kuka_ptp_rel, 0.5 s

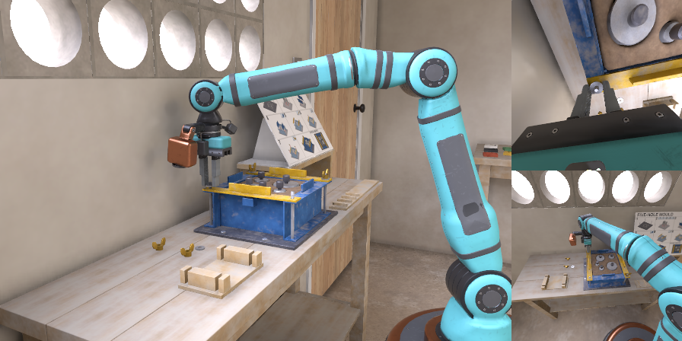R joints -15 13 87 0 80 -64, 763 185 123, 0 0 -100, -98 19 0, 23. Camera 304 1252 385, 29 -94 -20, -96 -30 -1

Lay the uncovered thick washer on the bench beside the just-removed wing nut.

PTP_REL {A1 -1.37, A2 1.36, A3 -3.74, A4 0.00, A5 2.40, A6 1.36}
GRIP(0.0)
